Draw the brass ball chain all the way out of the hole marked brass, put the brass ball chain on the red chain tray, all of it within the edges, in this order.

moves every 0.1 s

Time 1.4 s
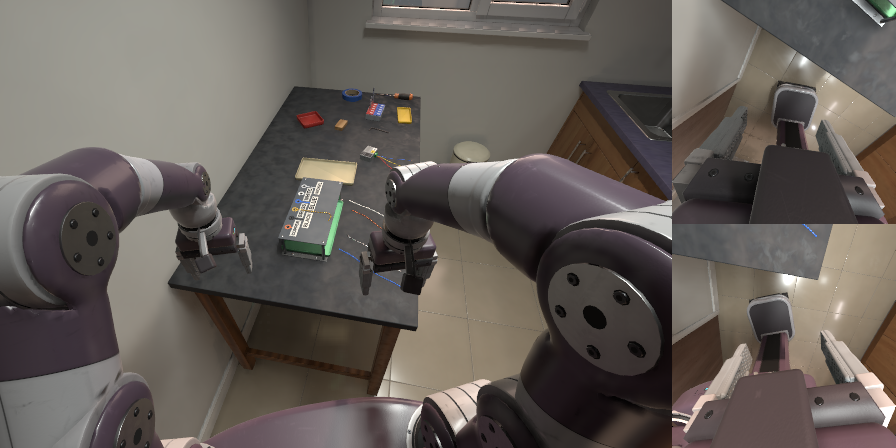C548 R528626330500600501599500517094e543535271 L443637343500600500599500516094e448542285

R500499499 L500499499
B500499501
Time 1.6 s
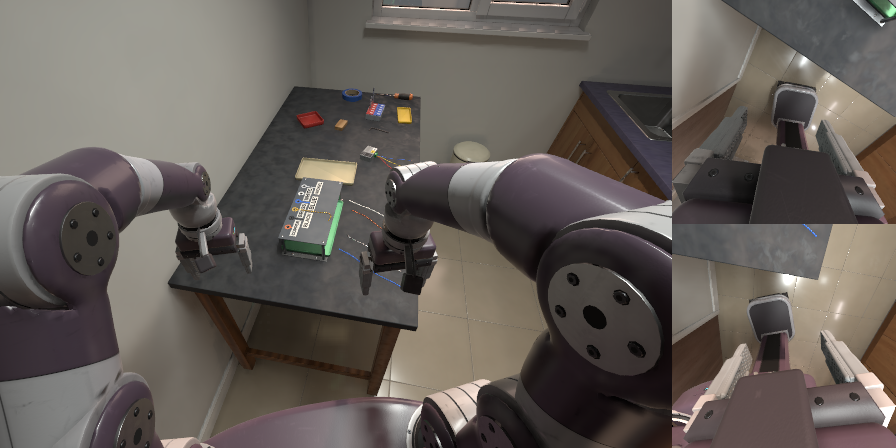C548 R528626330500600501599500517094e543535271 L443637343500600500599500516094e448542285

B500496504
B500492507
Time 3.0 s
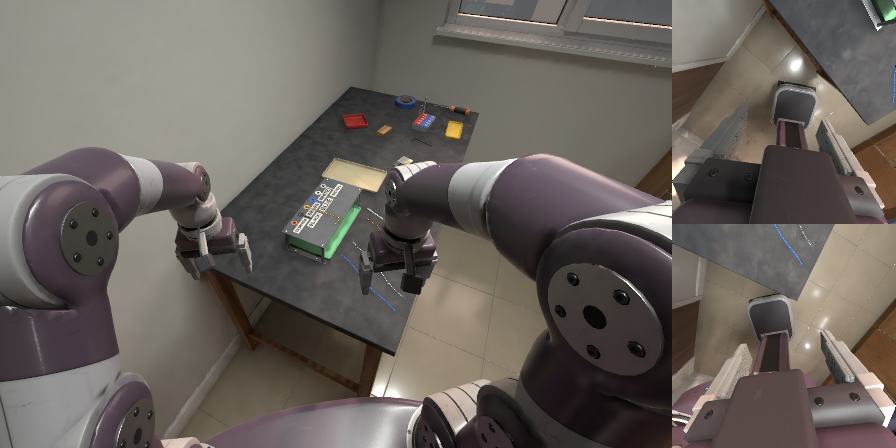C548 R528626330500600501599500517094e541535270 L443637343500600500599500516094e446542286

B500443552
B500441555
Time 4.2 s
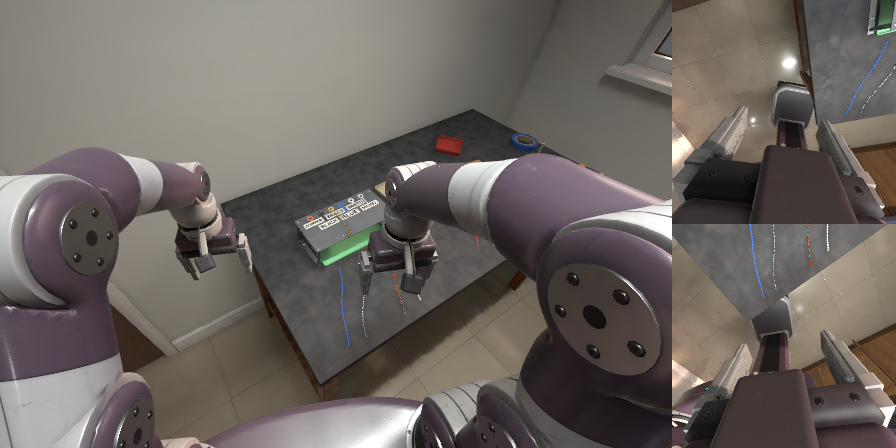C548 R528626330500600501599500517094e540535270 L443637343500600500599500516094e445542286

B501423571
B501422571
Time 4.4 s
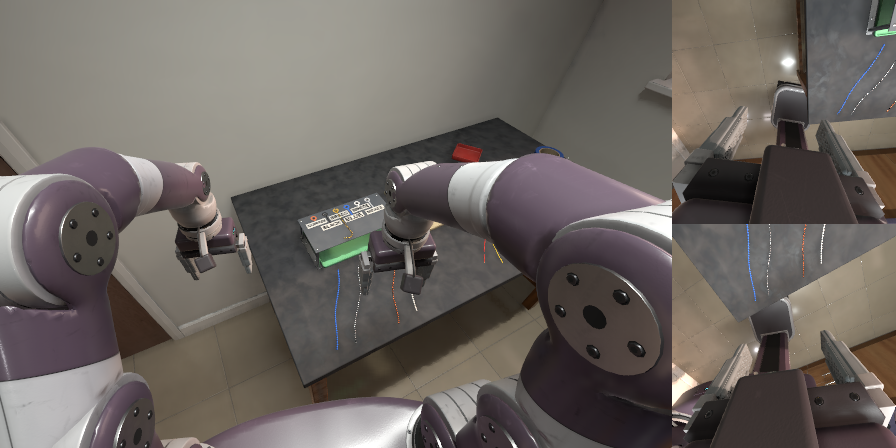C548 R528626330500600501599500517094e540535270 L443637343500600500599500516094e445542287

B501422571
B501423571
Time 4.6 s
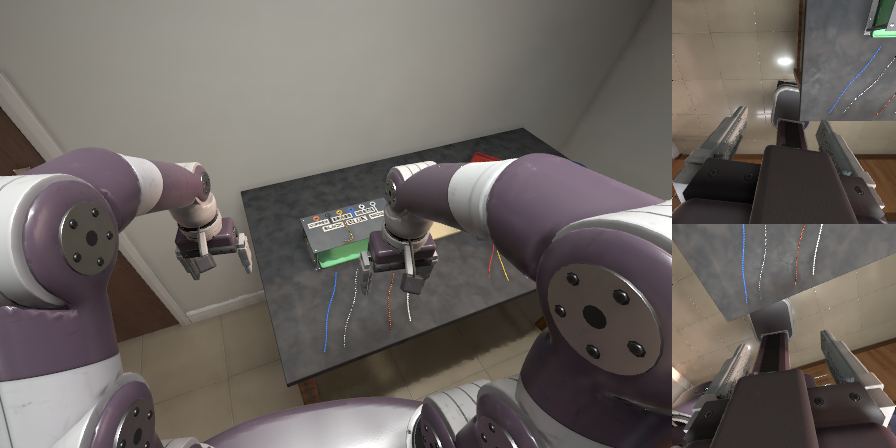C548 R527626330500600501599500517094e540535270 L443637343500600500599500516094e445542287

B501424570
B501424570
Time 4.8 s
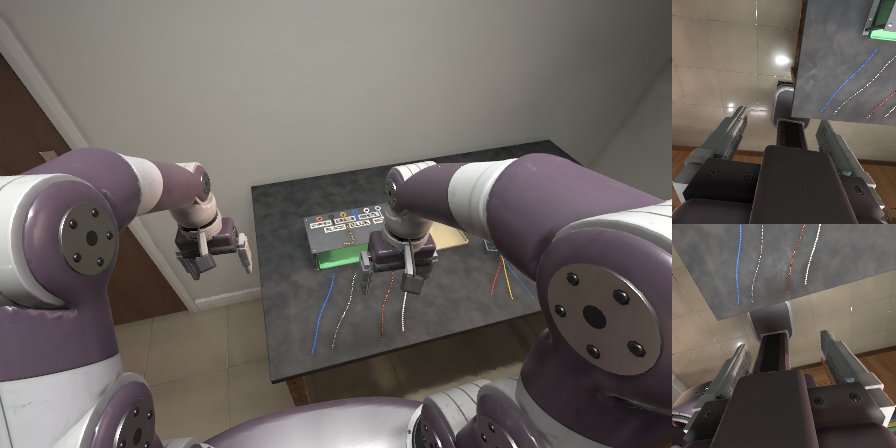C548 R528626330500600501599500517094e540535270 L443637343500600500599500516094e445542286

B501425569
B501426568
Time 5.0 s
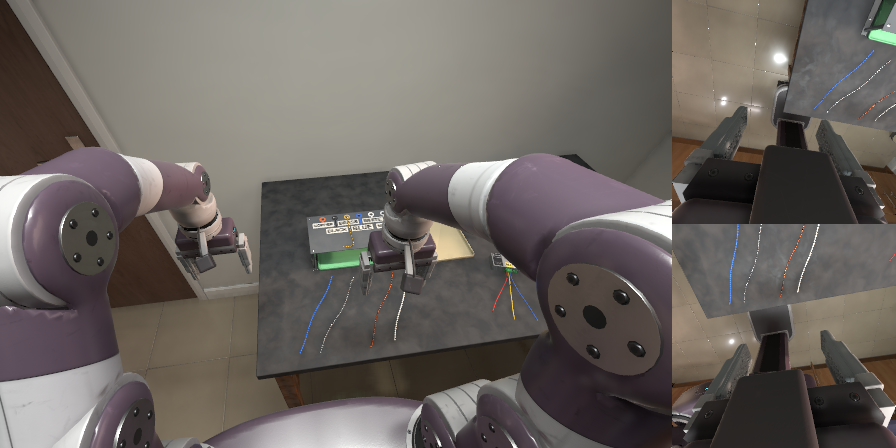C548 R528626330500600501599500517094e540535270 L443637343500600500599500516094e445542286

B501427567
B501429565
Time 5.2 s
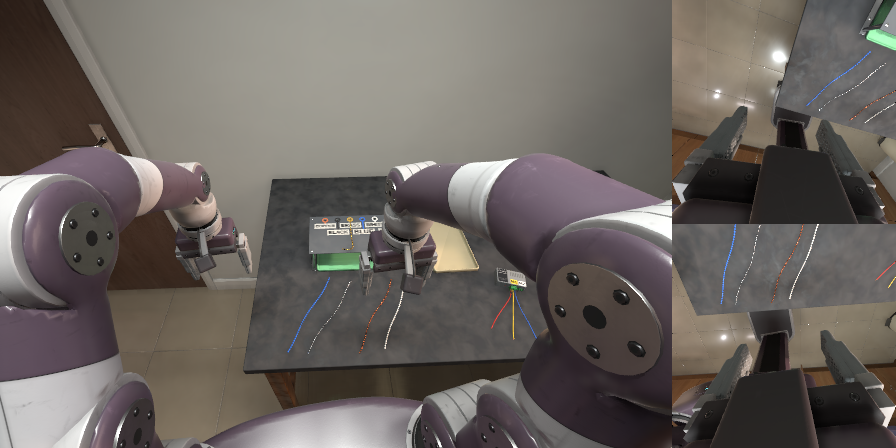C548 R527626330500600501599500517094e540535270 L443637343500600500599500516094e445542286

B501431563
B501433562
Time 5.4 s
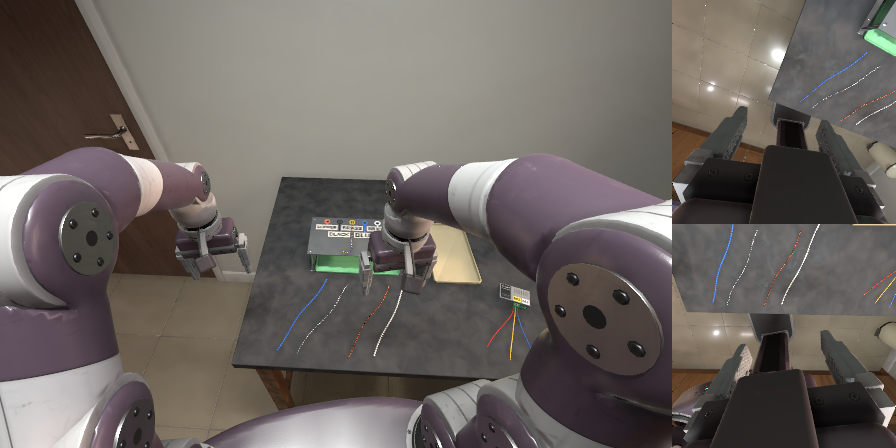C548 R527626330500600501599500517094e540535270 L443637343500600500599500516094e445542286

B500435560
B500437558
